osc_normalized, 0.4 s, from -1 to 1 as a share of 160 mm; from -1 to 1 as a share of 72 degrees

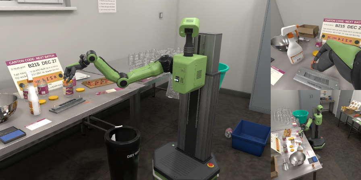R 701 -467 188, 55 11 -83, 32 -94 9, 4, tips 15 35 124, 15 61 126, 6 45 63, -10 43 56. Base. Camera 1301 894 614, -62 -71 -33, -75 66 -1

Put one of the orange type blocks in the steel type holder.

[0.004, 0.010, -0.001, 0.000, 0.000, 0.000, 1.00, 0.000, 0.000, 0.000, 0.000, 0.000, 0.000, 0.000, 0.000, 0.000, 0.000, 0.000, 0.000, -0.001, 0.000, -0.034]
